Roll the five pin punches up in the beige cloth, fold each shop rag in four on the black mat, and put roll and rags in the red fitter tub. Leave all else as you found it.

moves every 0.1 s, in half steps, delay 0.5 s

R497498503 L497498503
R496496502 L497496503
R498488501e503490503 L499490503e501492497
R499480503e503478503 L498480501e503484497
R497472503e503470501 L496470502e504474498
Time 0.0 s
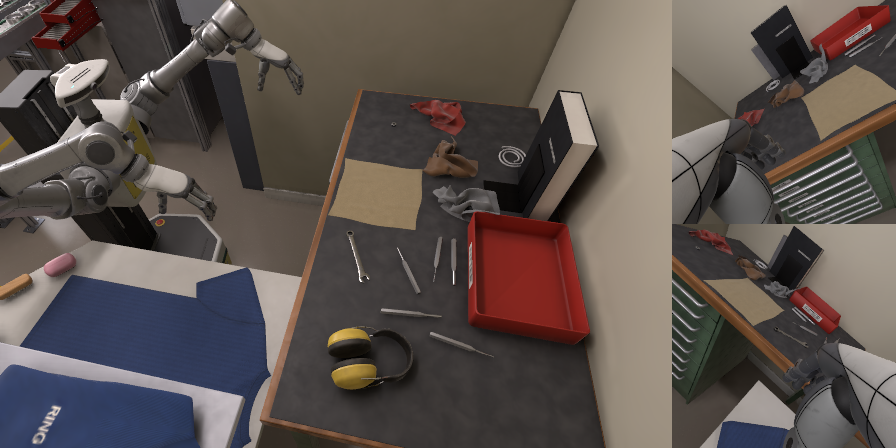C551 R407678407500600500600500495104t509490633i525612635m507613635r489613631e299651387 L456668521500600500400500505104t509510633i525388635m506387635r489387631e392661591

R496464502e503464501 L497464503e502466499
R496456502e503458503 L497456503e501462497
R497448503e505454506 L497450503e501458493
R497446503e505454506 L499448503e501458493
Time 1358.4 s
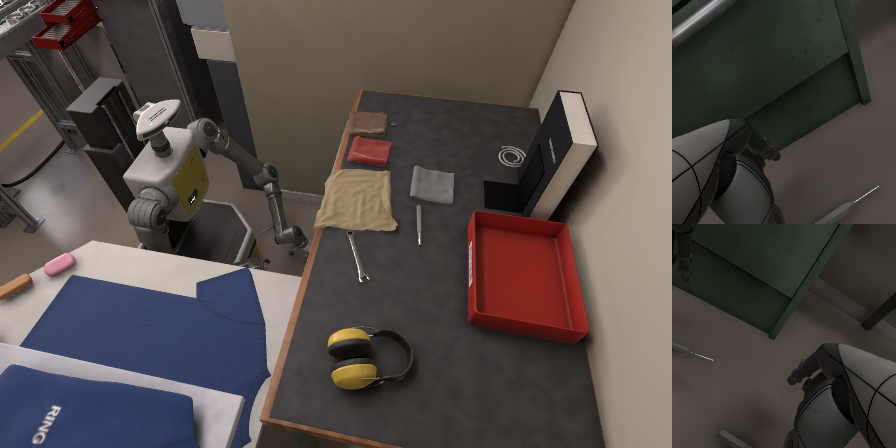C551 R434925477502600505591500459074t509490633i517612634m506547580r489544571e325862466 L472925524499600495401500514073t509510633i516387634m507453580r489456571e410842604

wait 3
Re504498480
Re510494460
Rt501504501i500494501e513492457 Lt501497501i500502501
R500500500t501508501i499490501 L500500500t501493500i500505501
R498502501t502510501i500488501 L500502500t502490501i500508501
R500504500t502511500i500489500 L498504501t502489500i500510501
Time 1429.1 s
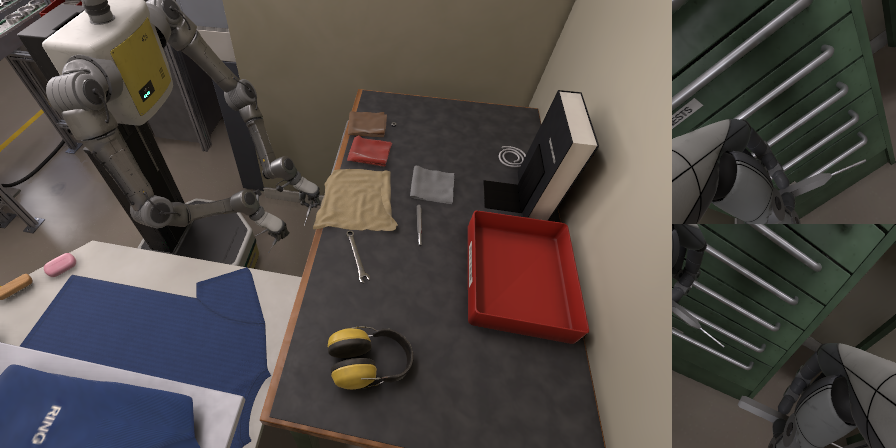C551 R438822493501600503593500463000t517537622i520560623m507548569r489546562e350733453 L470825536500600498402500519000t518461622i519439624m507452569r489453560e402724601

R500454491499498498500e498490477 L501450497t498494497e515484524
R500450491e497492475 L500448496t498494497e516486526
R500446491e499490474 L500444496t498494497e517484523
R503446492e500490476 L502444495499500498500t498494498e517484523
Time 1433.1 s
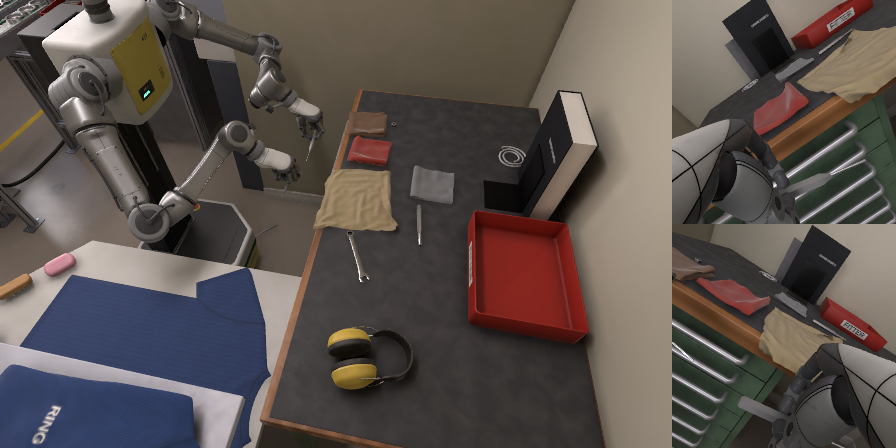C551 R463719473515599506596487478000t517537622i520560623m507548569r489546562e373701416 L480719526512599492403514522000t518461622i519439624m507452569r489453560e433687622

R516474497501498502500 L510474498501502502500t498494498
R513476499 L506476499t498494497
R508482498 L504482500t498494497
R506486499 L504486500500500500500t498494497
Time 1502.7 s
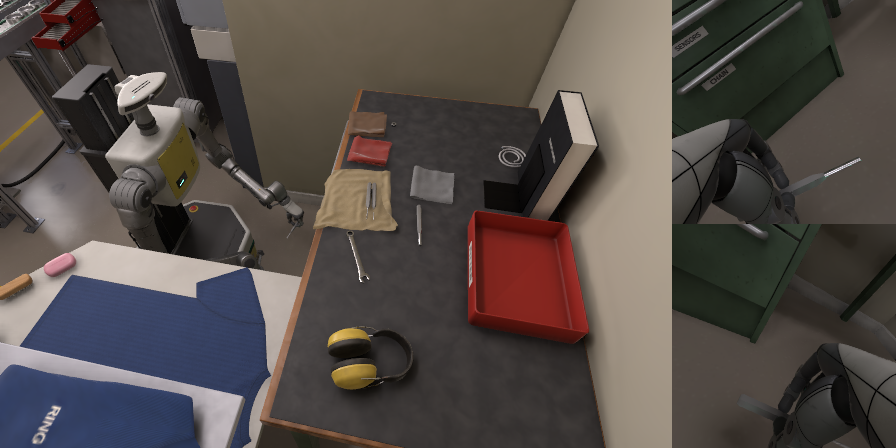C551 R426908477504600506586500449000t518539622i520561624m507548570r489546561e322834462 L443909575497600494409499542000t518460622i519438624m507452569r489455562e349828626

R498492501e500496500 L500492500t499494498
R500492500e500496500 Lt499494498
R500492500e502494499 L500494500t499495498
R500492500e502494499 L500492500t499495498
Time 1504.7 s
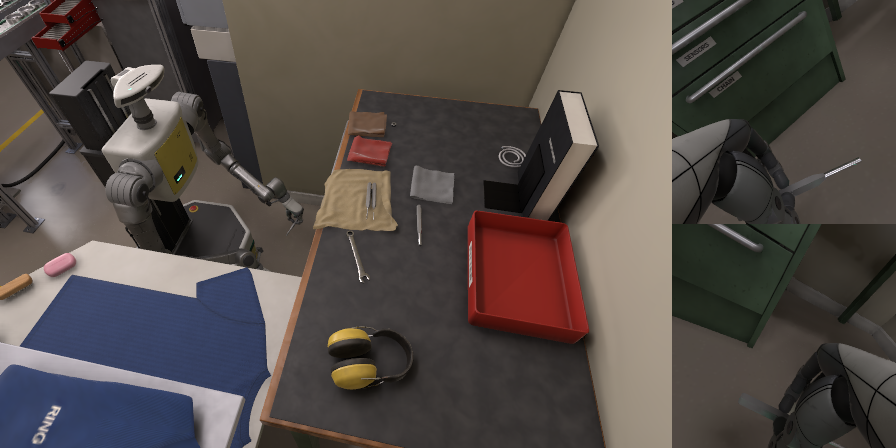C551 R426902477504600506586500449000t518539622i519561624m507548570r489546561e322827462 L444903575497600494409500542000t518460623i519438624m507452569r489455562e350822626

R500490500e500492500 L500492500t499494498
R498490501e500492500 L499490498t499494498
R498490501e500492500 L499490498t499495498
R499490498e500494500 L500490500t499495497
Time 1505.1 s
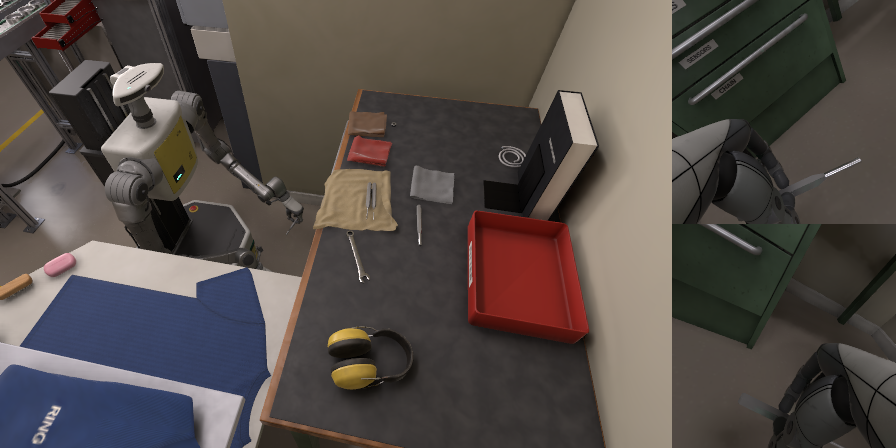C551 R427901477504600506586500449000t518539622i519561624m507548570r489546561e322826462 L443901575497600494409500542000t518460623i519438624m507452569r489455562e350820626

R499490498e502494499 L500490500t499495497
R500490500e502492499 L500490500t499494498
R500490500e503492501 L498490501t499494498
R500490500e501492502 L500490500t499494498
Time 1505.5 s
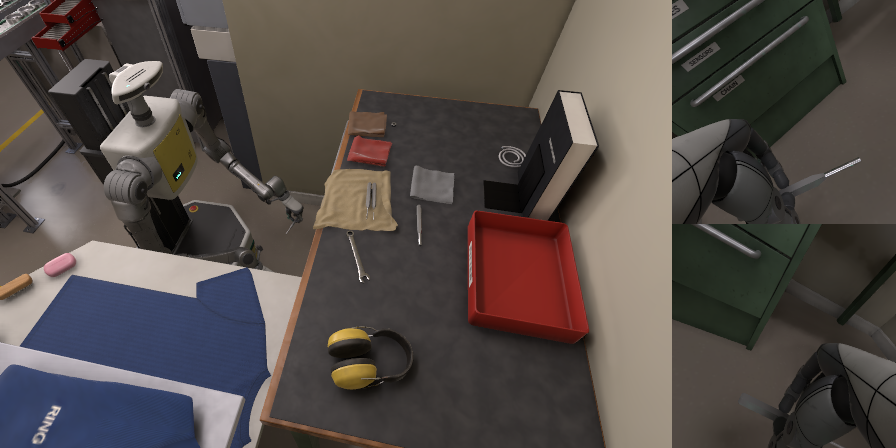C551 R426899477504600506586500449000t518539622i519561624m507548570r489546561e322824462 L443899575497600494409500542000t518460623i519438624m507452569r489455562e350819626

R498490501e500492500 L500488500t499494498
R500490500e502492499 L500488500t499494498
R500490500e502492499 L498490501t499495498
R500490500e500492500 L498490501t499495498
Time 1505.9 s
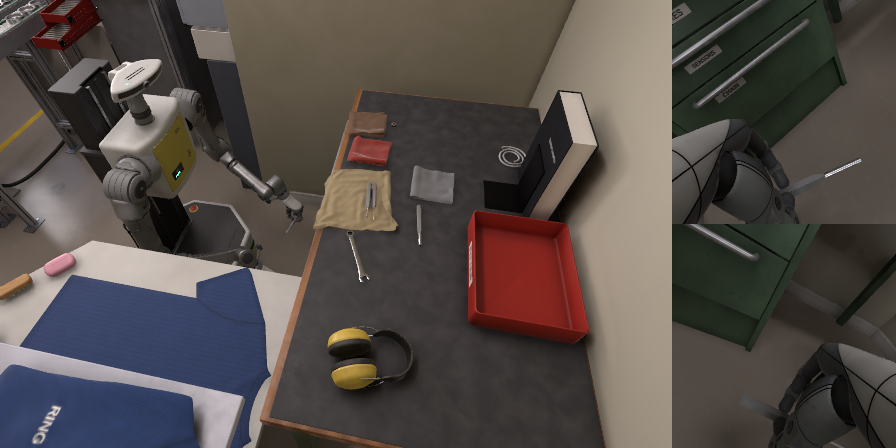C551 R427897477504600506586500449000t518539622i519561624m507548570r489546561e322822462 L443898575497600494409500542000t518460623i519438624m507452569r489455562e350817626

R500490500e500492500 L500488500t499495498
R500490500e500490500 L500488500t499494498
R498490501e500490500 L500490500t499494498
R498488501e500490500 L499490498t499494498
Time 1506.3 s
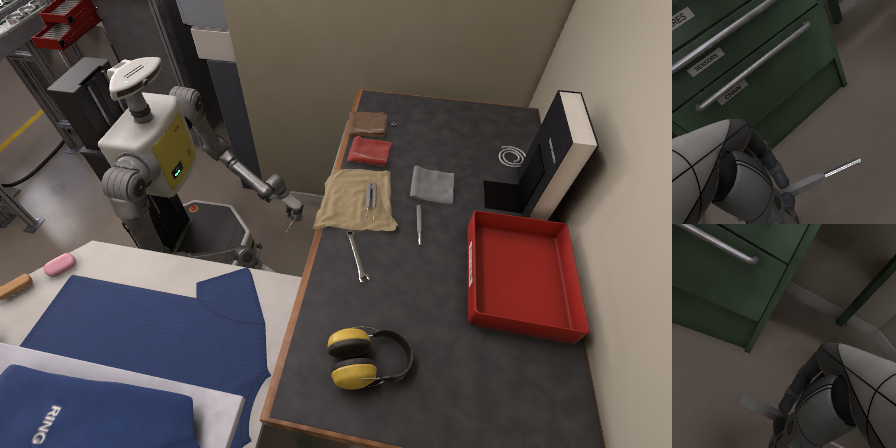C551 R427896477504600506586500449000t518539622i519561624m507548570r489546561e322821462 L443896575497600494409500542000t518460623i519438624m507452569r489455562e350815626

R499488498e500492500 L499488498t499495497
R499490498e500492500 L500488500t499495497
R500490500e500492500 L500488500t499495498
R500488500e502490499 L500488500t499494498
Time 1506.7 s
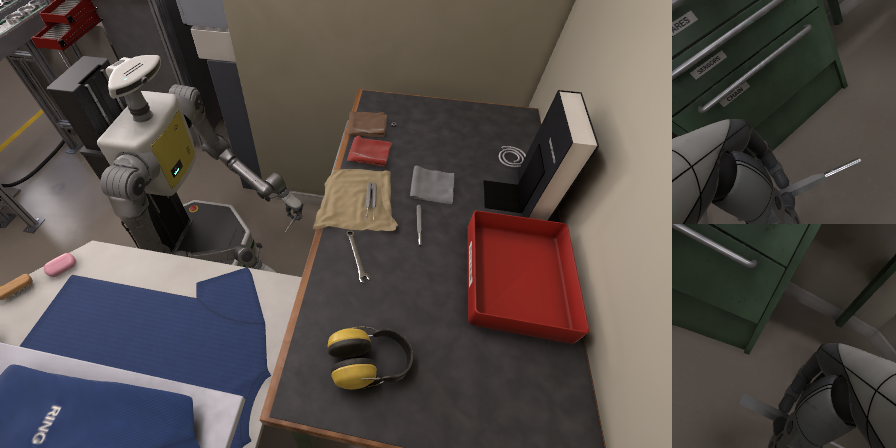C551 R427894477504600506586500449000t518539622i519561624m507548570r489546561e322819462 L443894576497600494409500542000t518460623i519438624m507452569r489455562e350813626

R500488500e502490499 L498488501t499494498
R500488500e500490500 L498490501t499494498
R500488500e501490502 L500488500t499494498
R498488501e500490500 L500488500t499494498
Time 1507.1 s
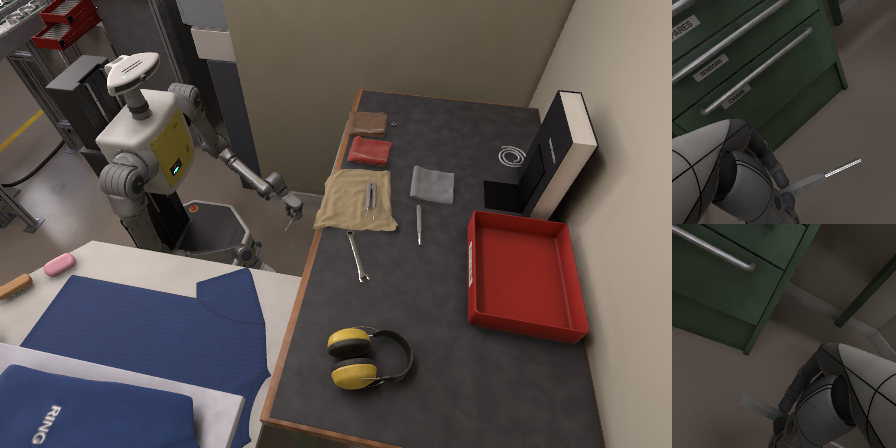C551 R426892477504600506586500449000t518539622i519561624m507548570r489546561e322817462 L444892575497600494409500542000t518460622i519438624m507452569r489455562e350812626

R498490501e500490500 L500488500t499495498
R499490498e500492500 L500488500t499495498
R500488500e500490500 L499488498t499494498
R500488500e500490500 L499488498t499494498
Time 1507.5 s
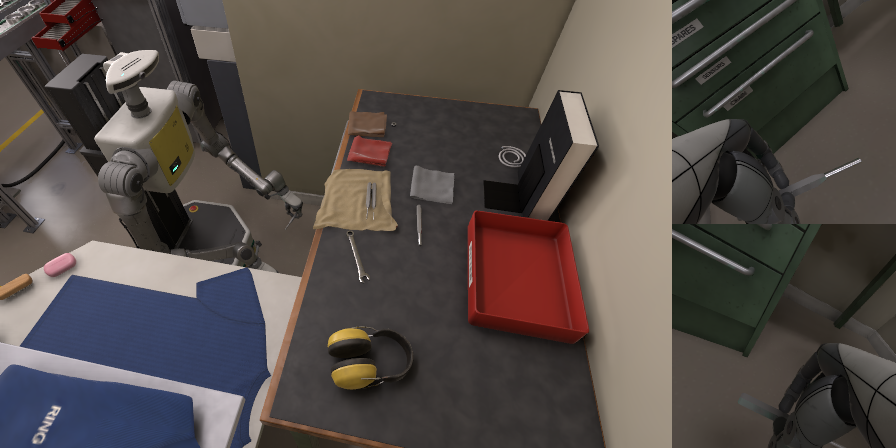C551 R427890477504600506586500449000t518539622i519561624m507548570r489546561e322815462 L443890575497600494409500542000t518460623i519438624m507452569r489455562e350809626

R500488500e502490499 L498488501t499494498
R500488500e500490500 L500488500t499495498
R500488500e500490500 L500488500t499495497
R498488501e500490500 L500486500t499495497
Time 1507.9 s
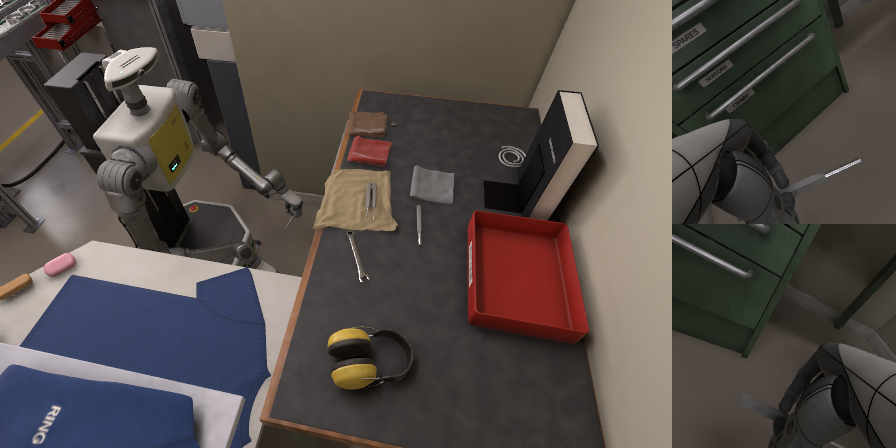C551 R426888477504600506586500449000t518539622i519561624m507548570r489546561e322813462 L444888575497600494409500542000t518460623i519438624m507452569r489455562e350807626

R497488499e500490500 L498486501t499494498
R499488498e500490500 L498488501t499494498
R500488500e502490499 L500488500t499494498
R500488500e502490499 L500488500t499494498
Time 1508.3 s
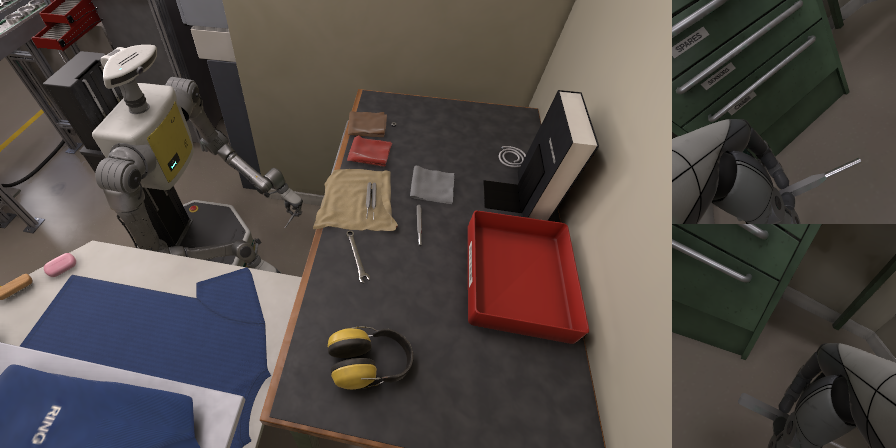C551 R427885477504600506586500449000t518539622i519561624m507548570r489546561e322810462 L444886575497600494409500542000t518460623i519438624m507452569r489455562e350805626

R500488500e500490500 L499488498t499494498
R500488500e500490500 L499488498t499495498
R498486501e500488500 L500486500t499495498
R498486501e500488500 L500486500t499495498
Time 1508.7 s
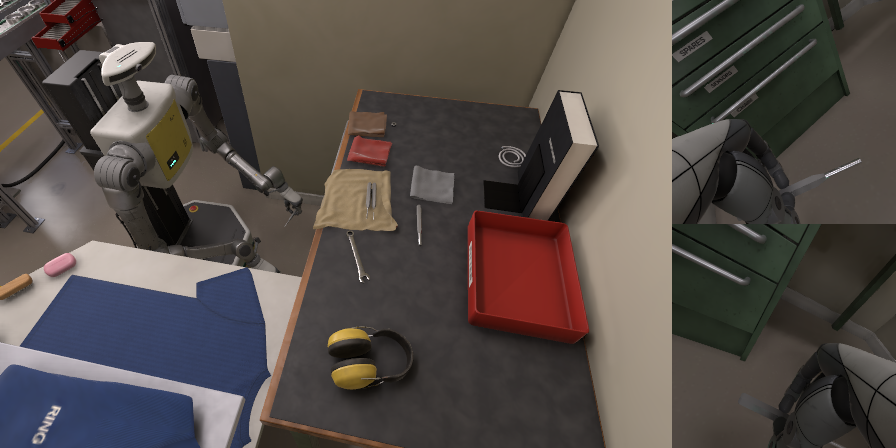C551 R427883477504600506586500449000t518539622i519561624m507548570r489546561e322808462 L443884575497600494409500542000t518460623i519438624m507452569r489455562e350803626

R499488498e500490500 L498486501t499494498
R500488500e502490499 L498488501t499494498
R500488500e502490499 L500488500t499495498
R500486500e501488502 L500486500t499495497
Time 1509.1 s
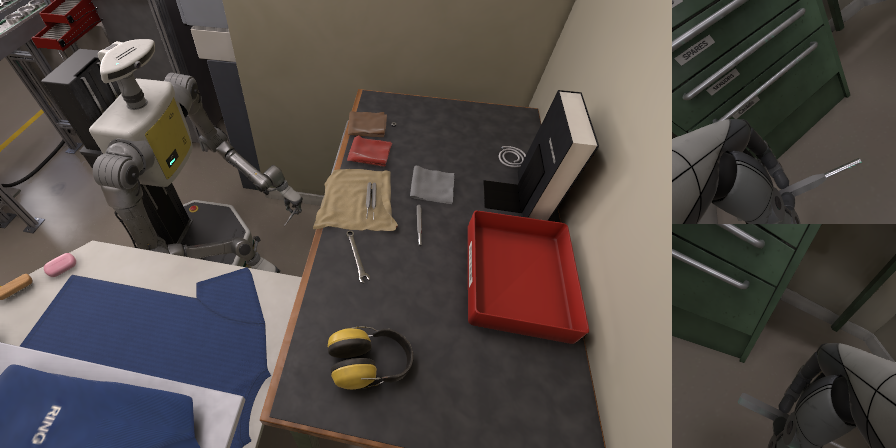C551 R427881477504600506586500449000t518539622i519561624m507548570r489546561e322806462 L444881575497600494409500542000t518460623i519438624m507452569r489455562e350801626

R500488500e501488502 L499486498t499495497
R498488501e500488500 L500486500t499494498
R497488499e500490500 L500488500t499494498
R499486498e500490500 L498486501t499494498
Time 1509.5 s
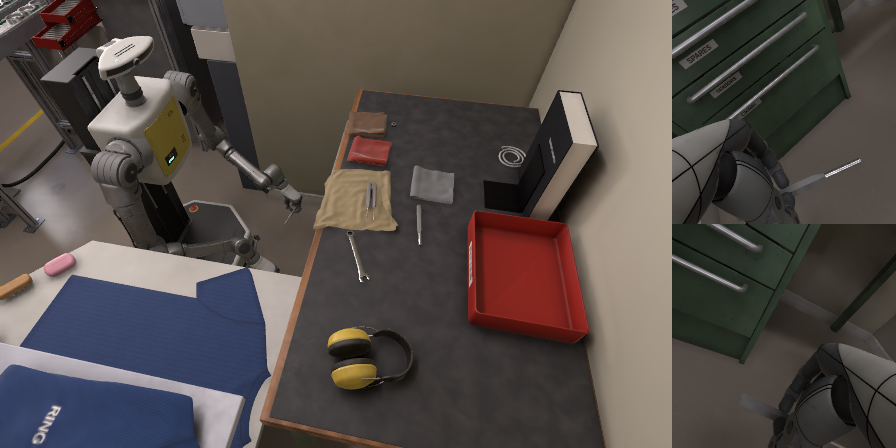C551 R427879477504600506586500449000t518539622i519561624m507548570r489546561e322804462 L443879575497600494409500542000t518460623i519438624m507452569r489455562e350798626

R500486500e502490499 L497486499t499494498
R500486500e502490499 L500486500t499494498
R500488500e502488499 L500488500t499495498
R500488500e500488500 L500488500t499495498
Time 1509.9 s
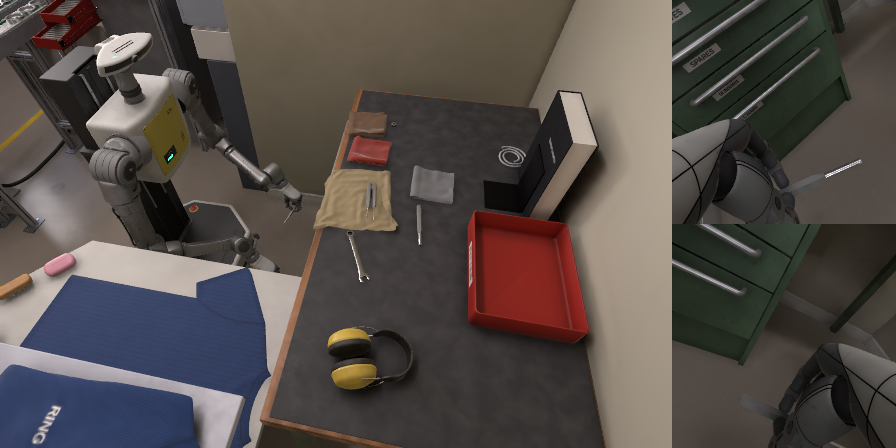C551 R426876477504600506586500449000t518539622i519561624m507548570r489546561e322801462 L444877575497600494409500542000t518460623i519438624m507452569r489455562e350796626

R498486501e500490500 L499486498t499495498
R498486501e500490500 L500486500t499494498
R499486498e500488500 L498486501t499494498
R499488498e503488501 L498486501t499495498
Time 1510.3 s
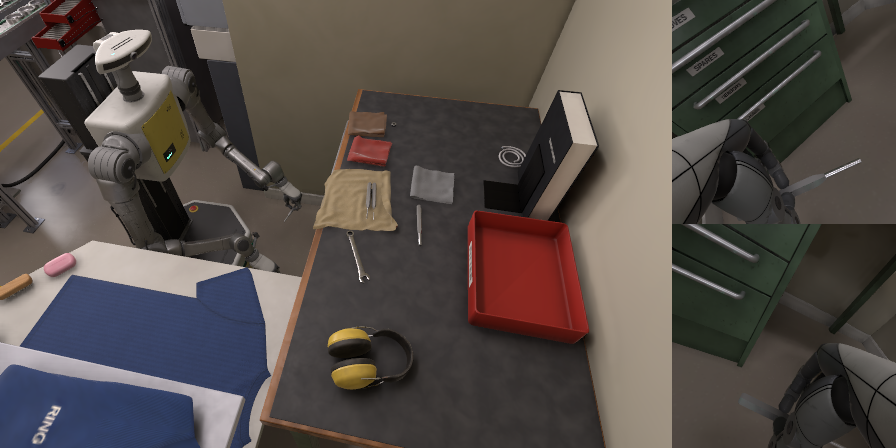C551 R427874477504600506586500448000t518539622i519561624m507548570r489546561e322799462 L444874575497600494409500542000t518460623i519438624m507452569r489455562e350794626

R500488500t500505498e502488499 L500486500t499495497
R500486500e502490499 L500488500t499495497
R498486501e500490500 L499486498t499494498
R498486501e500488500 L499486498t499494498
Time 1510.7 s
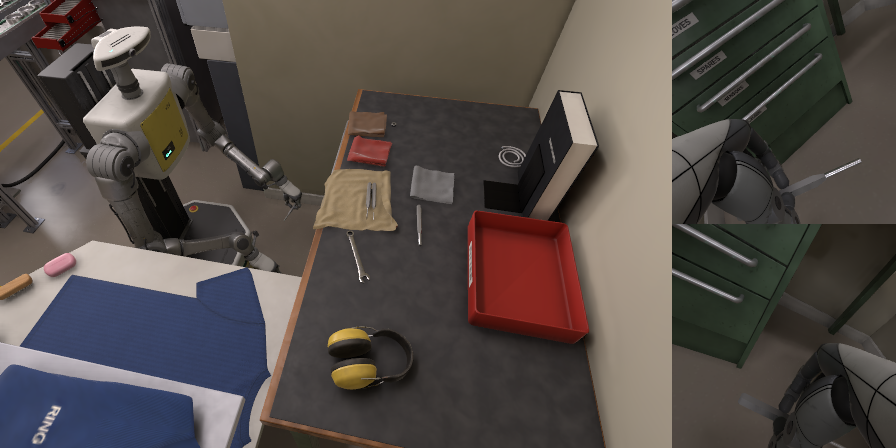C551 R427871477504600506586500449000t518539622i519561624m507548570r489546561e322796462 L444872575497600494409500542000t518460623i519438624m507452569r489455562e350791626

R500486500t500505498e501488502 L500486500t499494498
R499488498t500505498e501488502 L498486501t499494498
R499488498t500505498e500490500 L498486501t499495498
R500486500t500505498e502490499 L500486500t499495498
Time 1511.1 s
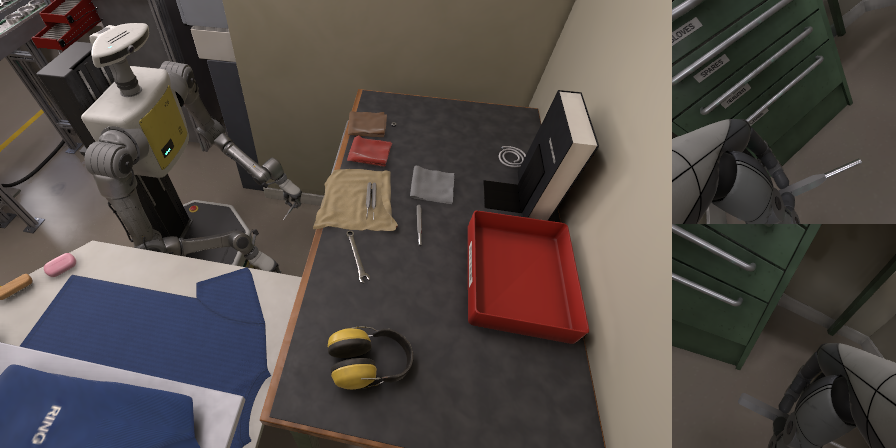C551 R427869477504600506586500449000t518539622i519561624m507548570r489546561e322794462 L444869575497600494409500542000t518460622i519438624m507452569r489455562e350789626

R500486500t500505498e502488499 L500486500t499494498
R498486501t499505498e502488499 L500486500t499494498
R498488501t499505498i501494497e500488500 L498488501t499494498
R500488500t499505498e500490500 L499486498t499495498
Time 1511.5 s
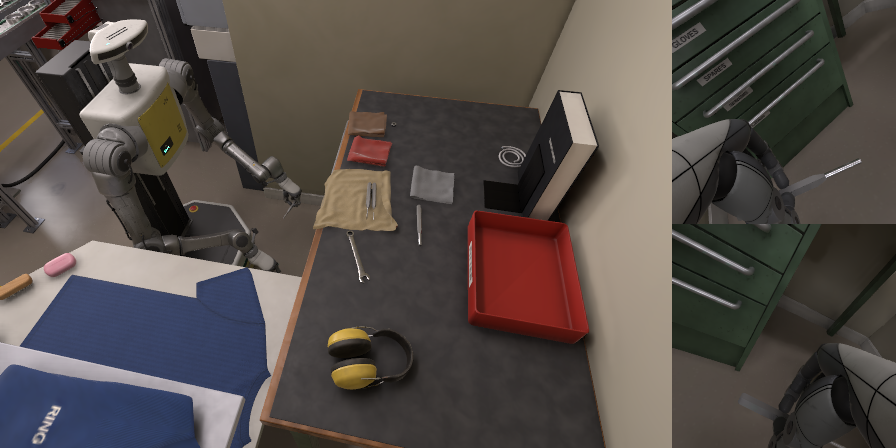C551 R427867477504600506586500449000t518539622i519561624m507548570r489546561e322792462 L443867575497600494409500542000t518460623i519438624m507452569r489455562e349786626

R500486500t499505498e500488500 L499486498t499495498e499490498
R499486498t499505498e500488500 L500486500t499495497e499488498
R497486499t499505498e500488500 L498486501t499494497e500488500
R498486501t499505498e500488500 L498486501t499495498e500488500
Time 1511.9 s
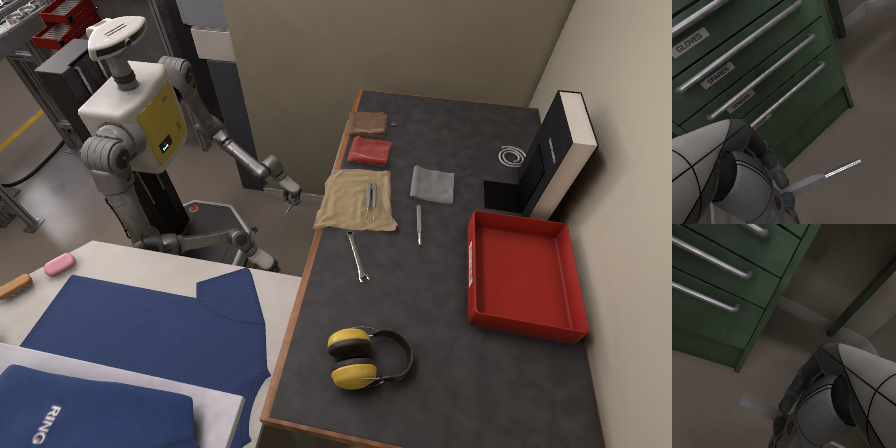C551 R427864477504600506586500449000t518539622i519561624m507548570r489546561e322789462 L444864576497600494409500542000t518460623i519438624m507452569r489455562e350784626

R500486500t499505498e502488499 L500486500t499495498e500488500
R500488500t499505498e502490499 L500486500t499495498e502488499
R500488500t499505498e500490500 L499486498t499495498e501490502
R498486501t499505498e500490500 L498486501t499495498e501488502
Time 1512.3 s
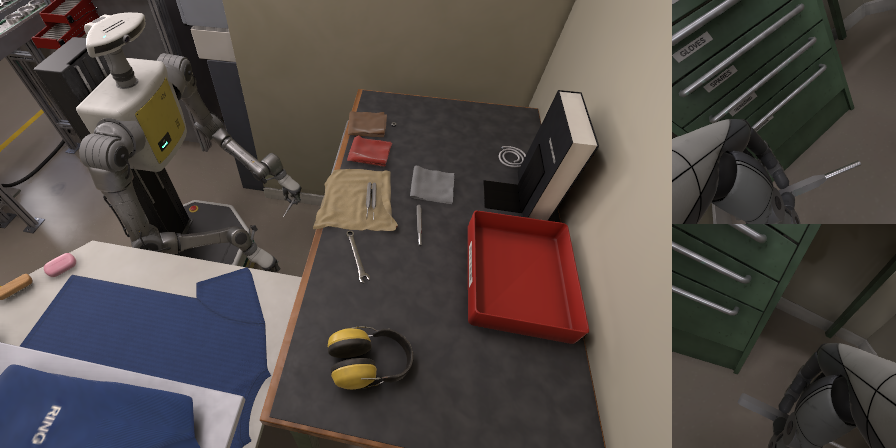C551 R426861477504600506586500449000t518539622i519561624m507548570r489546561e322787462 L444862575497600494409500542000t518460622i519438624m507452569r489455562e349781626

R498486501t499505498e500488500 L498486501t499495498e500488500
R499486498t499505498e500488500 L500486500t499495498e502488499
R499486498t499505498e502488499 L499488498t499495498e502488499
R500488500t499505498e502488499 L500488500t499495498e502488499
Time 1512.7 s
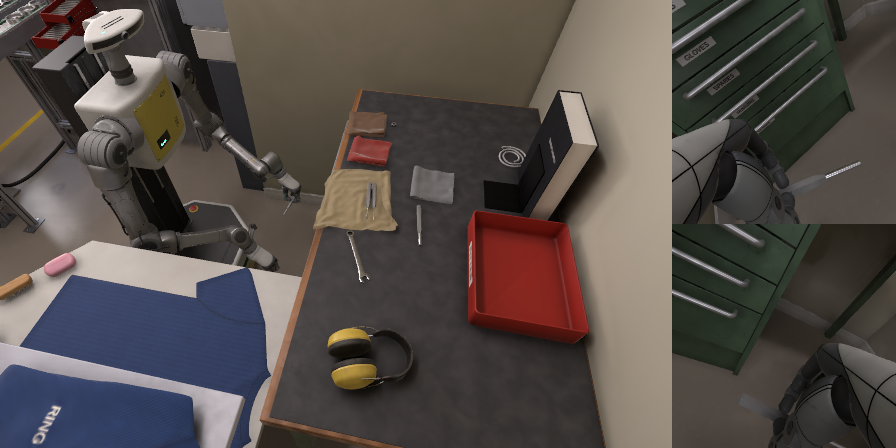C551 R427859477504600506586500449000t518539622i519561624m507548570r489546561e322784462 L444859575497600494409500542000t518460622i519438624m507452569r489455562e349779626

R500488500t499505498e503490501 L500486500t499495498e500490500
R498486501t499505498e501490502 L499486498t499495498e500490500
R498486501t499505498e500488500 L498486501t499495498e500488500
R500486500t499505498e502488499 L498486501t499495498e500488500
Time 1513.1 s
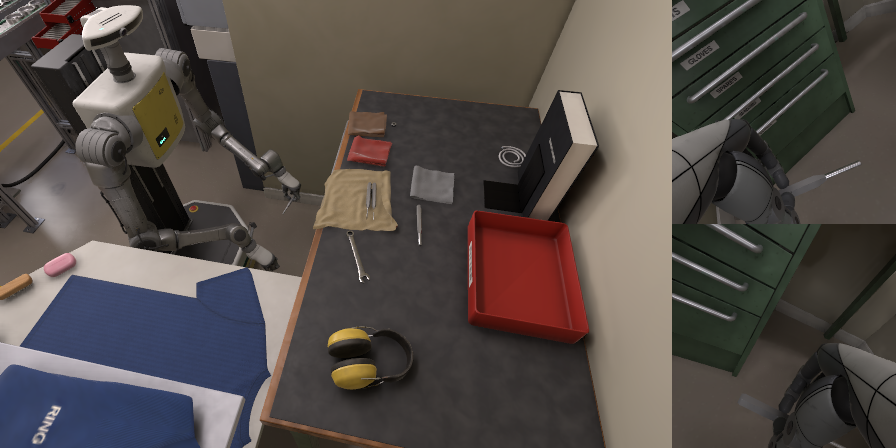C551 R426856477504600506586500449000t518539622i519561624m507548570r489546561e322782462 L443857575497600494409500542000t518460622i519438624m507452569r489455562e350776626

R499486498t499505498e502490499 L500486500t499495498e500488500
R499488498t499505498e500490500 L499486498t499495498e502490499
R498488501t499505498e500488500 L499486498t499495498e502488499
R498486501t499505498e501488502 L498486501t499495498e500488500
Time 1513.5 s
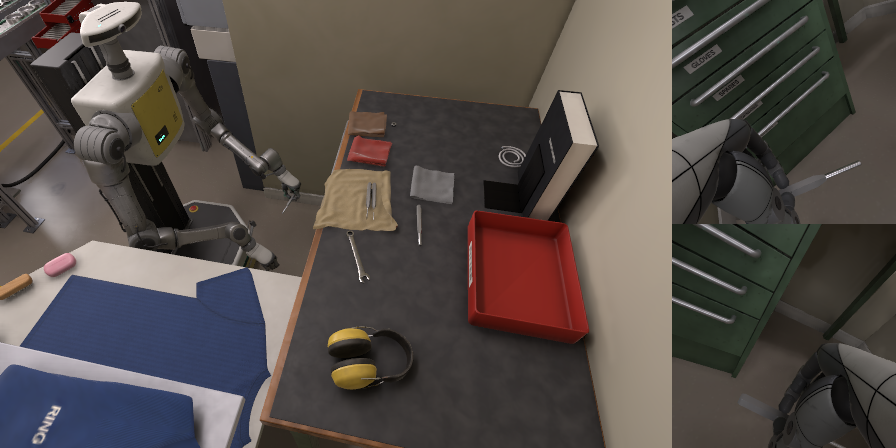C551 R426854477504600506586500448000t518539622i519561624m507548570r489546561e322779462 L444855575497600494409500542000t518460622i519438624m507452569r489455562e349774626

R499486498t499505498e500490500 L498486501t499495498e501488502
R500488500t499505498e502490499 L500486500t499495498e503490501
R500488500t499505498e502490499 L500488500t499495498e502490499
R498486501t499505498e500488500 L500488500t499495498e502488499
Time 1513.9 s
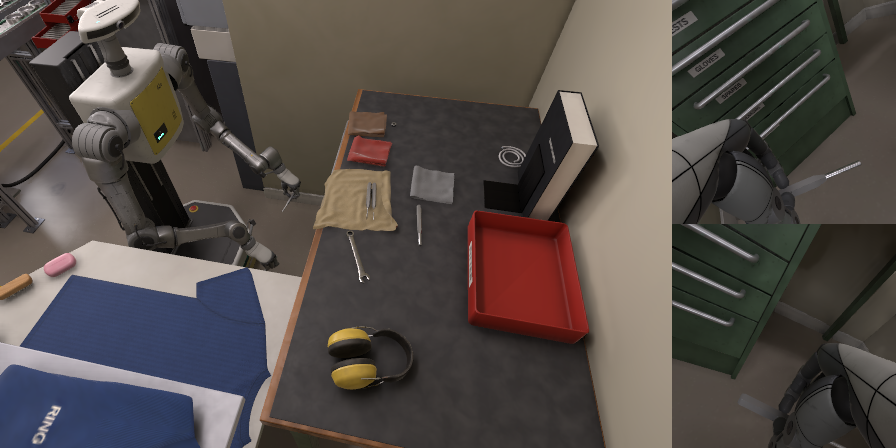C551 R427852477504600506586500449000t518539622i519561624m507548570r489546561e322777462 L444852575497600494409500542000t518460622i519438624m507452569r489455562e349772626

R498486501t499505498e500488500 L498486501t499495498e500488500
R499488498t499505498e502490499 L497486499t499495498e500490500
R499488498t499505498e502490499 L499486498t499495498e500490500
R500486500t499505498e500490500 L500486500t498495498e502490499
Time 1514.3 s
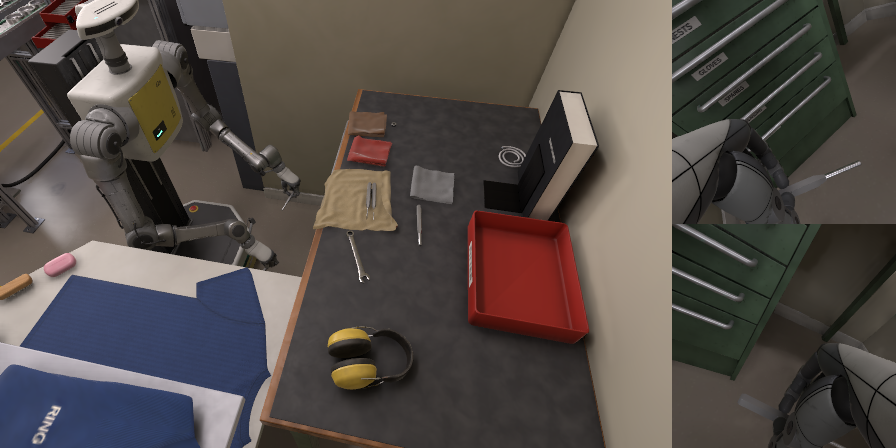C551 R427849477504600506586500449000t518539622i519561624m507548570r489546561e322774462 L444850575497600494409500542000t518460622i519438624m507452569r489455562e349769626

R498486501t499505498e501488502 L500486500t498495498e502488499
R498488501t499505498e501488502 L498488501t498495498e502488499
R500488500t499505498e502490499 L498488501t498495498e502490499
R500488500t499505498e502490499 L499488498t498495498e501490502
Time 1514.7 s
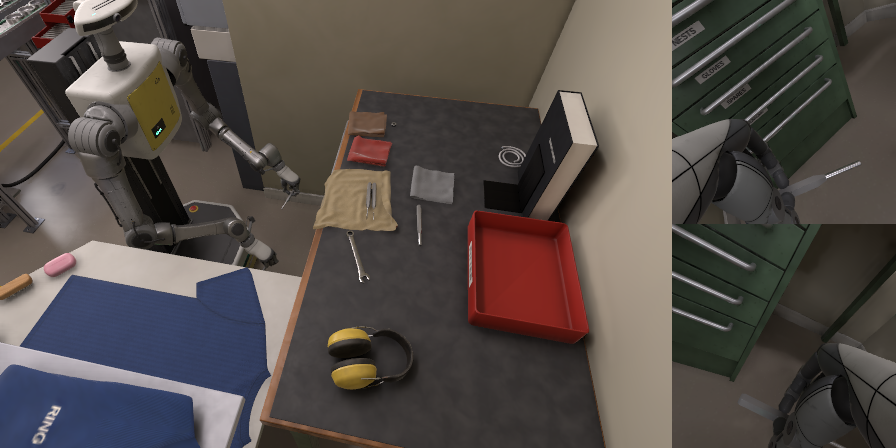C551 R427847477504600506586500448000t518539622i519561624m507548570r489546561e322772462 L443847575497600494409500542000t518460622i519438624m507452569r489455562e349767626

R499488498t499505498e500490500 L499486498t498495498e503490501
R497488499t499505498e500490500 L500486500t498495498e500490500
R498486501t499505498e500490500 L498488501t498495498e500490500
R500486500t498505498e502488499 L498488501t498495498e500488500
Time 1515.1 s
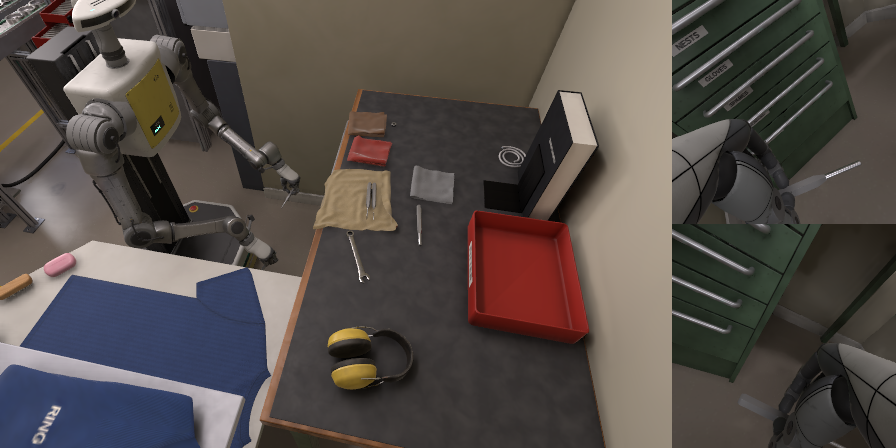C551 R427845477504600506586500449000t518539622i519561624m507548570r489546561e322770462 L443845576497600494409500542000t518460622i519438624m507452569r489455562e349764626

R500488500t498505498e502488499 L498488501t498495498e502488499
R497488499t498505498e500490500 L499486498t498495498e502490499
R497488499t498505498e500490500 L499486498t498495498e502490499
R500488500t498505498e502490499 L500486500t498495498e502490499
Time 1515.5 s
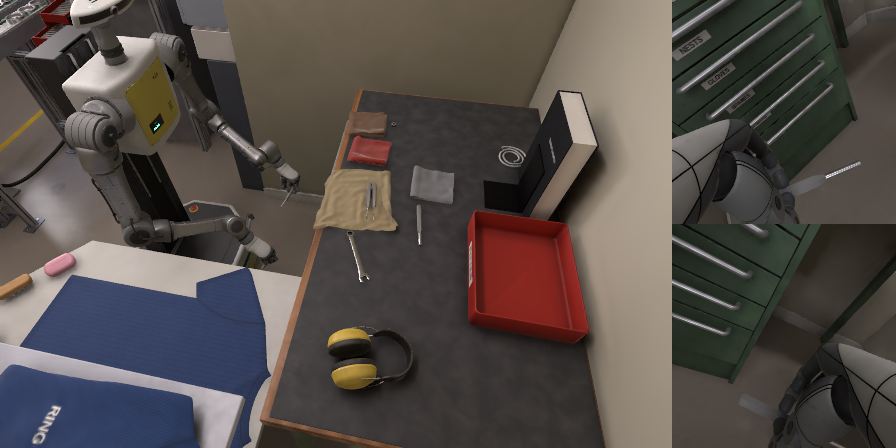C551 R426842477504600506586500449000t518539622i519561624m507548570r489546561e322767462 L444843575497600494409500542000t518460622i519438624m507452569r489455562e349762626

R500488500t498505498e503490501 L500488500t498495498e502490499
R500488500t498506498e501490502 L500488500t498495498e502490499
R498488501t498506498e500490500 L498488501t498495498e501490502
R498488501t498505498e502490499 L498488501t498495498e501490502
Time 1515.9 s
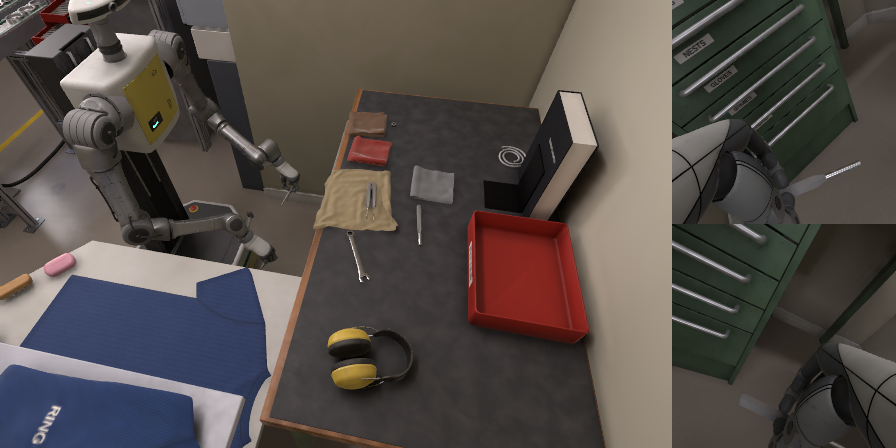C551 R426840477503600506586500448000t518539622i519561624m507548570r489546561e322765462 L443840575497600494409500542000t518460622i519438624m507452569r489455562e349760626

R499488498t498505498e500490500 L497488499t498495498e500490500
R499488498t498506498e502490499 L499488498t498495498e502490499
R498488501t498506498i501495498e502490499 L499488498t498495498e502490499
R498488501t498506498e500492500 L500488500t498495498e500490500
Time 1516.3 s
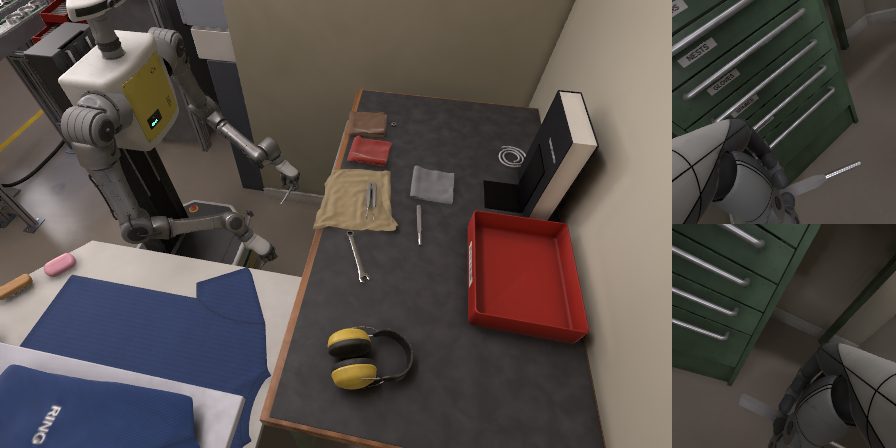C551 R427838477504600506586500449000t518539623i519561624m507548570r489546561e322763462 L444838575497600494409500542000t518460622i519438624m507452569r489455562e349758626

R500488500t498505498e501492502 L498488501t498495498e500492500
R499488498t498505498e502490499 L498488501t498495498e500490500
R499488498t498505498e502490499 L500488500t498495498e502490499
R498490501t498505498e500490500 L500488500t498495498e502490499
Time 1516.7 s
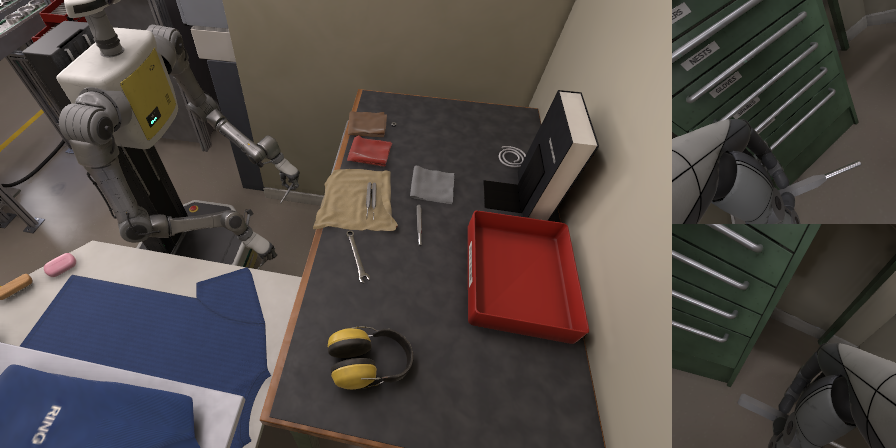C551 R427836477503600506586500449000t518539623i519561624m507548570r489546561e322761462 L444836575497600494409500542000t518460622i519438624m507452569r489455562e350755626

R498490501t498505498e501492502 L499488498t498495498e501492502
R500488500t498505498e500492500 L497488499t498495498e501490502
R500488500t498505498e502490499 L498488501t498495498e500490500
R499488498t498505498e502490499 L498488501t498495498e502490499
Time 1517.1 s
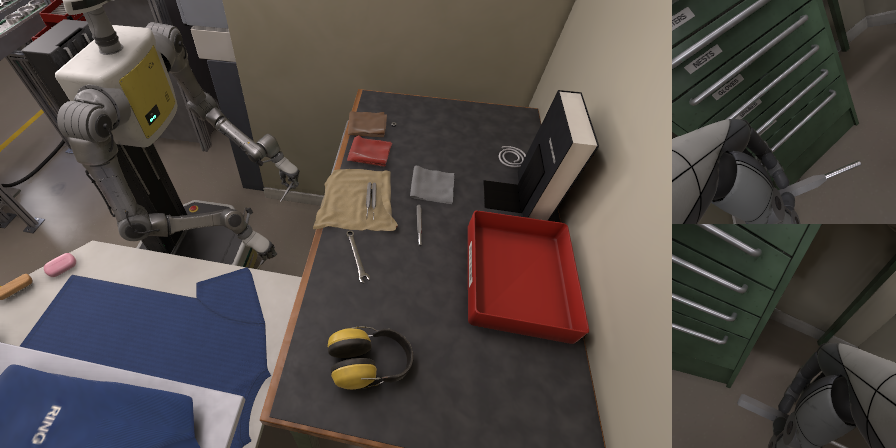C551 R427833477504600506586500449000t518539623i519561624m507548570r489546561e322759462 L444834575497600494409500542000t518460622i519438624m507452569r489455562e349753626

R497490499t498505498e500492500 L500488500t498495498e502492499
R498490501t498505498e500492500 L500490500t498495498e502492499
R498488501t498505498e502492499 L499490498t498495498e502492499
R500488500t498505498e502492499 L497488499t498495498e500492500
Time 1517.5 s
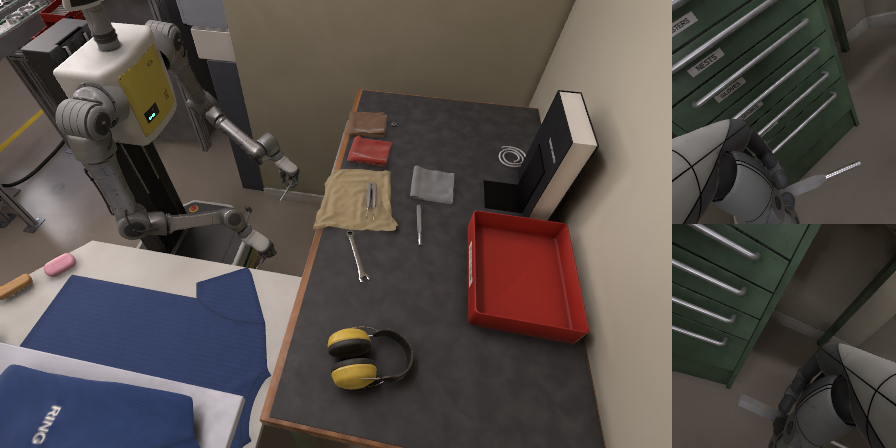C551 R427831477504600506586500449000t518539623i519561624m507548570r489546561e322757462 L443832575497600494409500542000t518460622i519438624m507452569r489455562e349751626

R499490498t498505498e503492501 L498488501t498495498e500492500
R499490498t498505498e501492502 L498490501t498495498e502490499
R498490501t498505498e500492500 L500490500t498495498e502490499
R498490501t498505498e502492499 L500488500t498495498e502492499
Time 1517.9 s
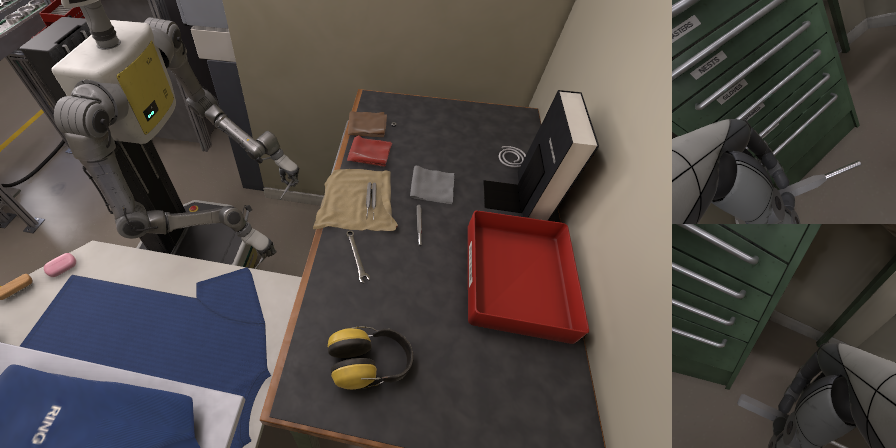C551 R427830477504600506586500449000t518539623i519561624m507548570r489546561e322755462 L444830575497600494409500542000t518460622i519438624m507452569r489455562e349750626

R499490498t498505498e502492499 L499488498t498495498e502492499
R499490498t498505498e502492499 L497490499t498495498e503492501
R498490501t498505498e502492499 L498490501t498495498e503492501
R498490501t498505498e501492502 L500490500t498495498e502492499
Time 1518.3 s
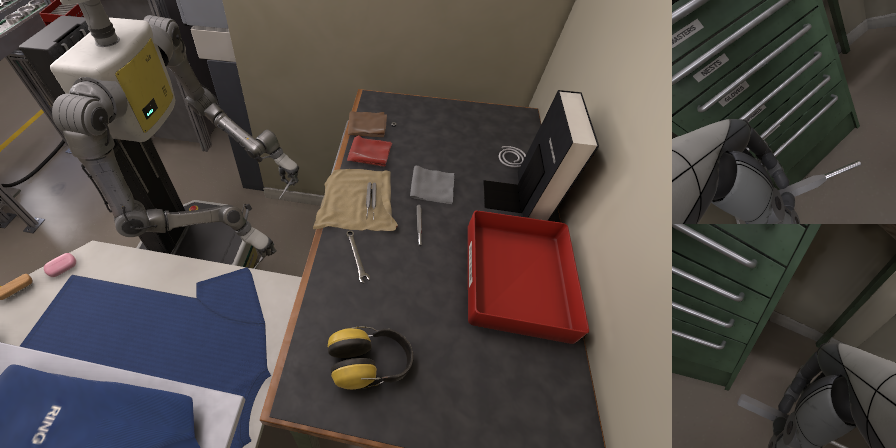C551 R427828477504600506586500449000t518539623i519561624m507548570r489546561e322753462 L444828575497600494409500542000t518460622i519438624m507452569r489455562e349748626

R500490500t498505498e501492502 L500490500t498495498e502492499
R500490500t498505498e502492499 L497490499t498495498e500492500
R498490501t498505498e502492499 L497490499t498495498e500492500
R497490499t498505498e500494500 L500490500t498495498e502494499
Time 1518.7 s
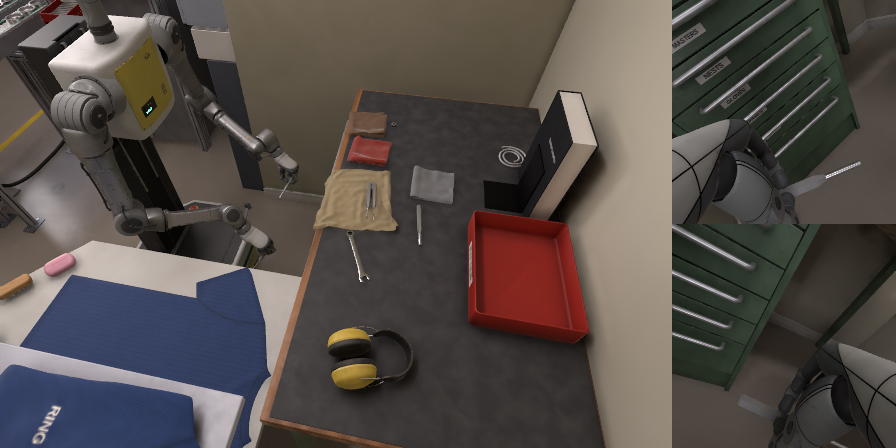C551 R427826477503600506586500449000t518539623i519561624m507548570r489546561e322751462 L444826575497600494409500542000t518460622i519438624m507452569r489455562e349746626

R497490499t498505498e500494500 L500490500t498495498e502494499
R500490500t498505498e502492499 L500490500t498495498e500492500
R500492500t498505498e503492501 L498490501t498495498e500492500
R499492498t498505498e503494501 L497490499t498495498e501492502
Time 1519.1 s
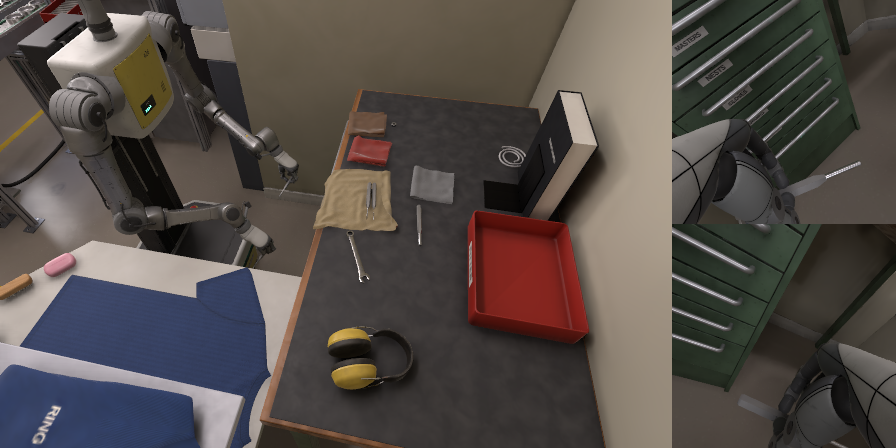C551 R427824477504600506586500449000t518539623i519561624m507548570r489546561e322749462 L443825575497600494409500542000t518460622i519438624m507452569r489455562e349744626

R497492499t498505498e500494500 L497490499t498495498e503494501
R498490501t498505498e500494500 L500492500t498495498e502494499
R498490501t498505498e502494499 L500492500t498495498e502494499
R500492500t498505498e502492499 L500490500t498495498e502494499
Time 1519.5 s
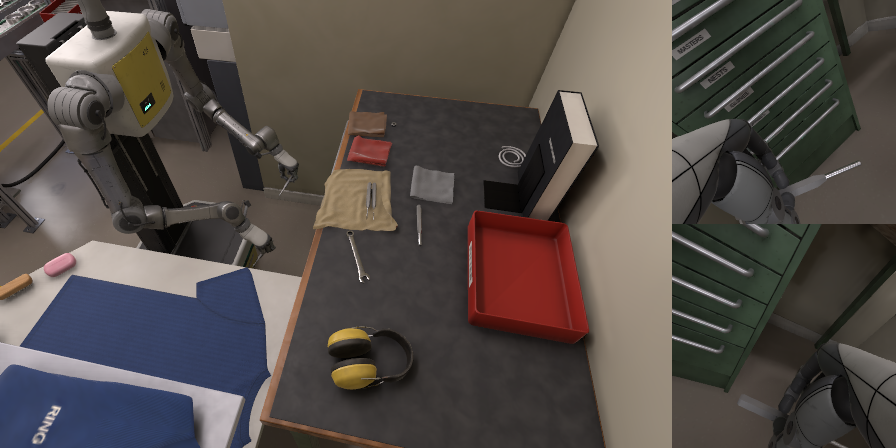C551 R427823477504600506586500449000t518539623i519561624m507548570r489546561e322748462 L444823575497600494409500542000t518460622i519438624m507452569r489455562e349743626

R499492498t498505498e503494501 L497490499t498495498e500492500
R497492499t498505498e501494502 L497492499t498495498e500494500
R498492501t498505498e500494500 L498492501t498495498e502494499
R500492500t498505498e502494499 L500492500t498495498e502494499
